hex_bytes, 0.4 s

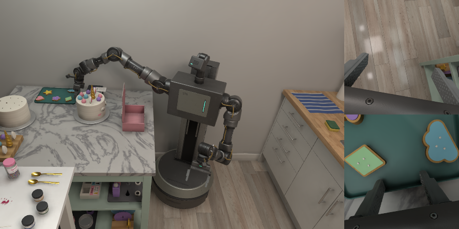R -632 1113 1692, -24 97 -2, -8 0 100, 61. L 273 1223 1014, -17 85 -50, -95 0 31, 110. Base. Camera 1953, 6 59 81, 99 -10 0

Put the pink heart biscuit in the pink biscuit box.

78180C7E28027BE801720800800800800800800000800800800
